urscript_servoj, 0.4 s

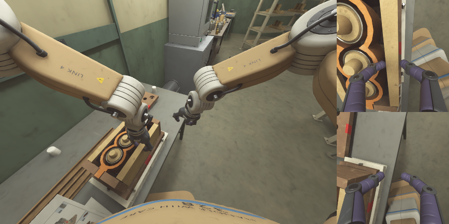R joints 113 8 -126 106 -50 -9 -63, 444 -111 229, 36 9 -93, -33 -92 -22, 33, tips 0 -25 146, 0 25 147. L joints 119 -6 -126 109 -51 15 -100, 327 94 224, 5 9 -99, -50 -86 -10, 28, tips 0 23 146, 0 -22 145. Torso joints 579. Base. Camera 97 -8 688, 67 -5 -74, -8 -100 0
servoj([1.9667, 0.1399, -2.2012, 1.8452, -0.8688, -0.1560, -1.1035]) # right
rq_move(188) # right
set_thumb([0.000, -0.025, 0.146]) # right
set_index([0.000, 0.025, 0.147]) # right
servoj([2.0730, -0.1014, -2.2031, 1.9006, -0.8904, 0.2537, -1.7504]) # left
rq_move(198) # left
set_thumb([0.000, 0.023, 0.146]) # left
set_index([0.000, -0.022, 0.145]) # left
set_torso([0.579])
set_base([0.000, 0.000, 0.0000])

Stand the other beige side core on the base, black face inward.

servoj([1.5877, 0.2768, -2.1907, 1.5613, -0.6236, -0.2348, -1.6418]) # right
rq_move(186) # right
set_thumb([0.000, -0.026, 0.146]) # right
servoj([2.1637, 0.0095, -2.1828, 1.8680, -0.9058, 0.3245, -1.7414]) # left
rq_move(85) # left
set_thumb([0.000, 0.054, 0.146]) # left
set_index([0.000, -0.055, 0.147]) # left
